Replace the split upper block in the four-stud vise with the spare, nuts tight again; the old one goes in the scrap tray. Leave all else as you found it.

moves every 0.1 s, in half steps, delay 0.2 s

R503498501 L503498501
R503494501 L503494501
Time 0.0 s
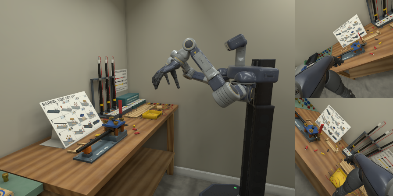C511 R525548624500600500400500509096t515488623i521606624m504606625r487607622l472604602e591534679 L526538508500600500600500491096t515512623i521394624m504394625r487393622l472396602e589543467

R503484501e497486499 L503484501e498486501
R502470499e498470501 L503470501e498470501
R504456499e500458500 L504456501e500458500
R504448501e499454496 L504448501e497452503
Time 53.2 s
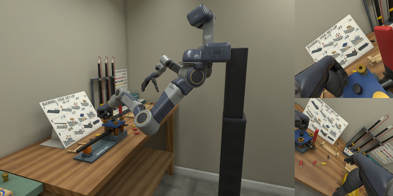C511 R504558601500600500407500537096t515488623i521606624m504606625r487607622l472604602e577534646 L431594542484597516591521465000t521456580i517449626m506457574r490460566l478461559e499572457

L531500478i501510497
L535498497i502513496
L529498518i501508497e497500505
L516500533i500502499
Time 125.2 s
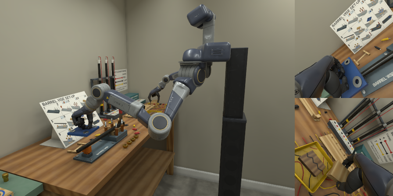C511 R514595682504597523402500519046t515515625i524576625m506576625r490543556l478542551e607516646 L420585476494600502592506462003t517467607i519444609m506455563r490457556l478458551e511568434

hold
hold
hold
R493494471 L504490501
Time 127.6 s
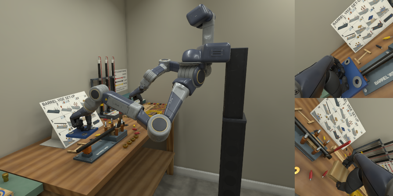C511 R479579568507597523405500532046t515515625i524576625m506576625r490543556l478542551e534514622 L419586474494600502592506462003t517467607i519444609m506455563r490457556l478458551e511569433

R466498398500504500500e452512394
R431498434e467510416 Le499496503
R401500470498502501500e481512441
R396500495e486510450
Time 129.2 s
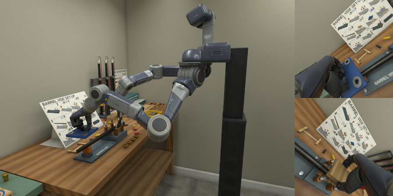C511 R445586543509597523407500536046t515514625i523575626m507575626r490543556l478542551e516523583 L420586474494600502592506462003t517467607i519445609m506455563r490457556l478458551e511569434

R495546504
R499546503
R503542501e502520487
R504534501
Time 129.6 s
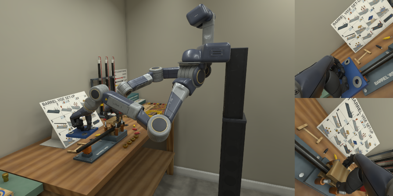C511 R444595543509597523407500537046t515514625i523575626m507575626r490543556l478542551e516527581 L420586474494600502592506462003t517467607i519445609m506455563r490457556l478458551e511569434

R507526502
R505518503
R505506503
hold
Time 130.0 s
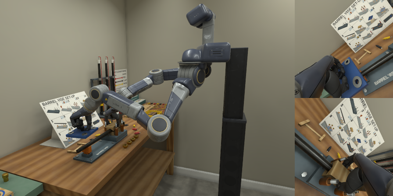C511 R444602543509597523407500537046t515514625i523575626m507575626r490543556l478542551e516531579 L420586474494600502592506462003t517467607i519445609m506455563r490457556l478458551e511569434

hold
Rt502523496i499488498m499489497
R505498503t501508499i500496499m500496499
R505496503t500499500i500501500m500501500
R505494503t500498500i500502500m500502500
R504490501t500497500i499503500m500503500
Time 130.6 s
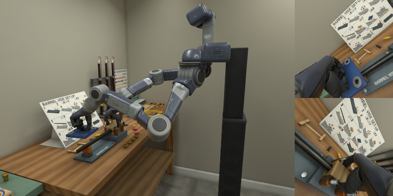C511 R444603543508597523407499537048t515513625i523576626m507576626r490543556l478542551e516531579 L420586474494600502592506462003t517467607i519445609m506455563r490457556l478458551e511569434

R504480501t500496500i499504500m500504500
R507460502t500491500i500511500m500511500r500498503l500499503
R509440503t500494500i501510500r500499503
R525420505r500498506l501498506e499458523 L506490506t500488492
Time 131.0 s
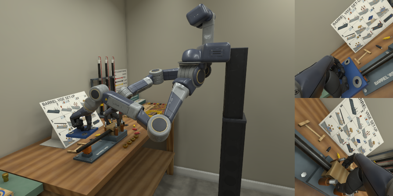C511 R444600543509597523407500537056t515509625i522580626m507580626r490543556l478541551e516531579 L420586474494600502592506462003t517467607i519445609m506455563r490457556l478458551e511569434

R547410504m499502500r500499503l500499503e500446534 L508490512
R576428503i501500500e506454544 L512490524e494496502
R602452504r500500502l500500502e508472546 L516490531
R613468506t500501500e512478546 L519490540t501486491i505522480e493504513
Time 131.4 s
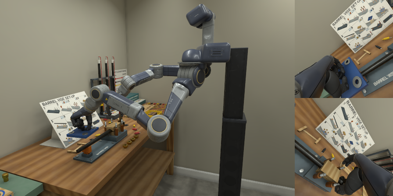C511 R450583543508597523407499537070t515504625i523589626m507589626r490541562l478539556e516522585 L420586475494600502592506462003t517467607i519445609m506455563r490457556l478458551e511569434

R611474513r500500502e514480546 L520508550t504480489i503514492r500499500e490514516
R598474538496502499500r500500502l501500502e523484566 L520512559e488514516
R569474547494502500500 L516502552t504480489i503514490
R534488529r500500502 L511500530t504481488i504514488
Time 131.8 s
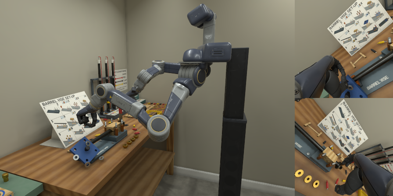C511 R474576545507597522407498537069t515505625i524589626m506589626r490541564l478539558e519516596 L424586485494600502592507462000t517463604i520454605m506455563r490457556l478458551e511570436

R511496507r500499501 Lt504481488
hold
R501498497500500500500 Lt504484490i503512490m500499498r500499498l500499499
R503498501 L503498501t503489493i502508493l500499498
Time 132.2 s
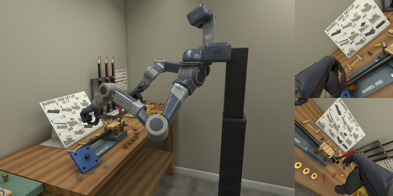C511 R480574550507598520407499537069t515505625i524589626m506589626r490540566l479539559e523514605 L425586490494600502592506462000t516461604i520454605m506455563r490457556l478458551e509571438

Lt502494496i501504496m500499497r500499498
Lt502499498i501499499r500499498l500499498
Lt501504501i500495502l500500499
Lm500501503r500501502l501501502
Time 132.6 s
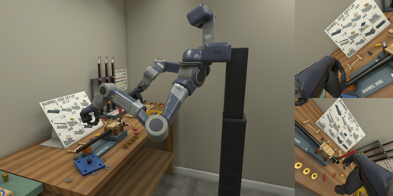C511 R480574550507598520407499537069t515505625i524589626m506589626r490540566l479539559e523514605 L425586490494600502592506462000t516462604i520453605m506454560r490456554l478457549e509571438

Lm500502505r500502504l501502504
R505498503 L504498499t501496498i501503498m500501505r500502505l501502505
R513494521498500501500 L508504485501506502500t501499499i500499499m500501505r500501504
R523486545494500502500 L511510467503514503500t499509502i498487502m500501507r500501504l501503503
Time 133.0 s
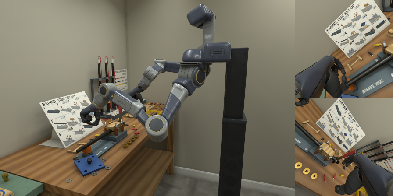C511 R480574550507598520407499537069t515505625i524589626m506589626r490540566l479539559e523514605 L425586490494600502592506462000t517465605i520448607m506455563r490457556l478458550e509571438

R532476570492500502500e548488579 L512512458503516503500t499518502i497477502m500501508r500501507l500501504
R540470586490500503500e567486592 L515512455503518503500t499516502i497479501m500500506r500501506l500501503
R544470595489500504500e585490597 L515514453503518503500i497488500l500500502
R544470595489500504500e599494597 L512514452503518503500l500500502
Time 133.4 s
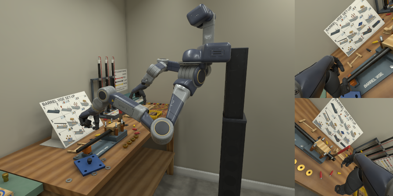C511 R484571559506598517407499537069t515505625i524589626m506589626r490540566l479539559e529512615 L426588484493600504589508455011t517472606i519437608m506457571r490459562l479461555e514573436

R544470595490500503500e612498589 L513514454503518501500m500500501
R544470595490500503500e623502577 L513516454503518501500t500499500i500501500l501500502
R543470591490500503500e630510566 L513516454503518503500
R541472584490500503500e624512547 L512516452503518503500
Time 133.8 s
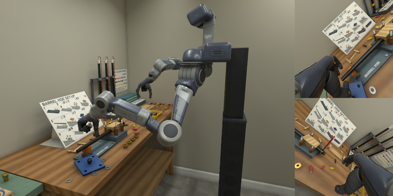C511 R495564582502600508407499537069t515505625i524589626m506589626r490540566l479539559e551511636 L429592473492599508581512442026t517481607i516425608m506456574r490459566l478461558e521574432

R534478567492500502500 L512522457503518503500l500500501
R524484549494500502500 L507530462503516503500
R513492527 L504540472503514501500
L500544479500512500500
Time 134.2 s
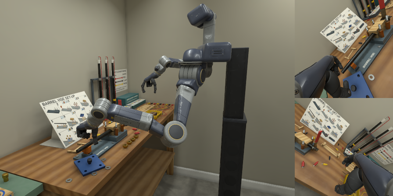C511 R503558598500600501407499537069t515505625i524589626m506589626r490540566l479539559e577513647 L431597463490599512572515432024t517480607i516426608m506456574r490460566l479461559e525575431

L500546485501510502500
L498546488501508502500
L500542494
L500534500500502500500
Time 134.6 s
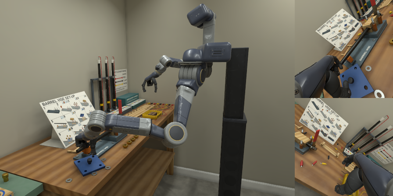C511 R503558600500600500407500537069t515505625i524589626m506589626r490540566l479539559e583515647 L431607459491599514565517426024t517480607i516426608m506456574r490460566l479461560e525576432

L501518502
hold
L503500501
hold
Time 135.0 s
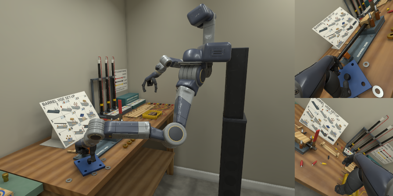C511 R504558600500600500407500537069t515505625i524589626m506589626r490540566l479539559e582514647 L430613458491599514564517425024t517480607i516426608m506456574r490460566l479461560e525577433

hold
hold
L500498500
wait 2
L502498499
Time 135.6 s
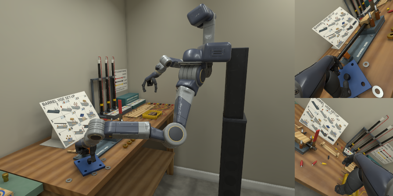C511 R504558600500600500407500537069t515505625i524589626m506589626r490540566l479539559e582514647 L430613458491599514564517425024t517480607i516426608m506456574r490460566l479461560e525577433

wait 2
L501516502501500502500i500502500e502502499
L499532504t500496499i501506498m500500498r500500499l500500498e503506503
L500536506t500499499i500502499m500500499r500501500l500500499e500508508
L500530506t500499500i500499500m500501500l500500501e499506511
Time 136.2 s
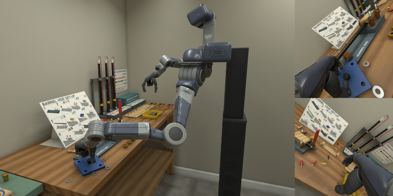C511 R504558600500600500407500537069t515505625i524589626m506589626r490540566l479539559e582515647 L430616459490598515564517425023t517480607i517427608m506456574r490460566l479461560e525577433

R503498501 L501522504m500500501r500500501l500500501e499504509
L501514502e499502504
L502514499m500500503e499502503
L502512499500500500500m500499503e501502502
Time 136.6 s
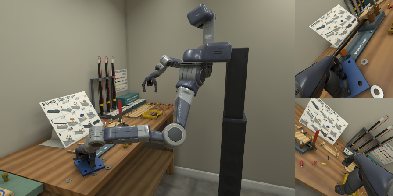C511 R504557600500600500407500537069t515505625i524589626m506589626r490540566l479539559e582514647 L429621460490598515564518425021t517478606i517428607m506457571r490460566l478461560e525578435

Lm500499504
L504512501
Lt500496500i500504500m500500505
Lt501495500i501505500m500501504
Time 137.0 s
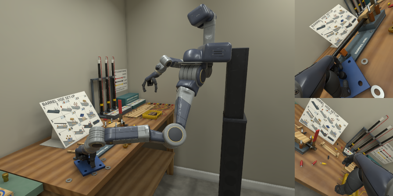C511 R504557600500600500407500537069t515505625i524589626m506589626r490540566l479539559e582515647 L429621460489598515564518425022t517478606i517428607m506456570r490460566l478461560e525578435

hold
Lt500501500i500505500
Lt499503500i500505501
hold
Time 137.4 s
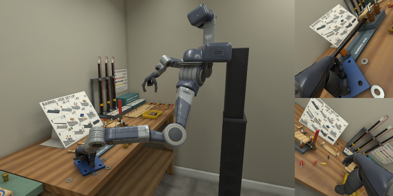C511 R504557600500600500407500537069t515505625i524589626m506589626r490540566l479539559e582515647 L429621460489598515564518425016t517475607i518432607m506456571r490460566l478461560e525579435

Lt500501500i501505500
Li501506500m500500504
Li501506500
Li500505500
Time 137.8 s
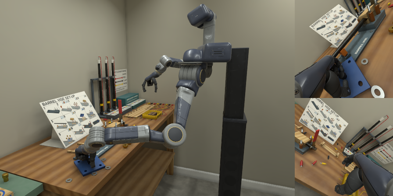C511 R504557600500600500407500537069t515505625i524589626m506589626r490540566l479539559e582515647 L429621460489598515564518425015t516477607i518438608m506457570r490460566l478461560e525579435

Li500501499
Lt501494498i501505496m500500503r500500499l500500499
Lt501486495i503512492m500500501r500500497l501500497
Lt502479492i504519487m500500498
Lt502480491i503520486m500500497r500500497l501499497
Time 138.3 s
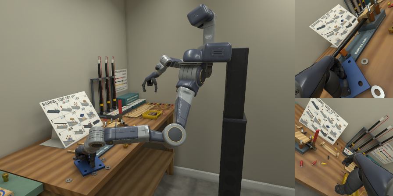C511 R504557600500600500407500537069t515505625i524589626m506589626r490540566l479539559e583515647 L429621460489598515564518425012t517476606i518442608m506457570r490460566l478461559e525579435

Lt502478489i501522485m500500498r500500497l501500497
Lm500500498r500500497l500500498
Lt502479488m500500498r500500497l500500498
Lm500500498r500500497l500500498
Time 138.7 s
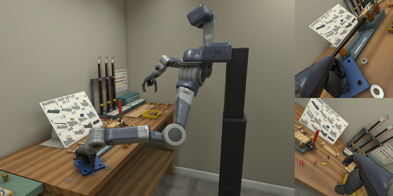C511 R504557600500600500407500537069t515505625i524589626m506589626r490540566l479539559e582515647 L429622460489598515564518425006t518470607i519444607m506455566r490460562l479460556e525579435

L500500500500500500500
Lm500500499r499499498l500499498
hold
hold
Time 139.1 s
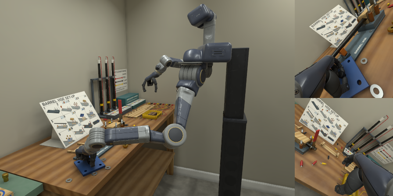C511 R504557600500600500407500537069t515505625i524589626m506589626r490540566l479539559e582515647 L429622459489598515564519425005t518469607i519443608m506455564r491460559l479461553e525579435

L502498499500500500500i505523483m500500499r500499499l500499499
hold
hold
Lr500499499
Lt502481489i505522484
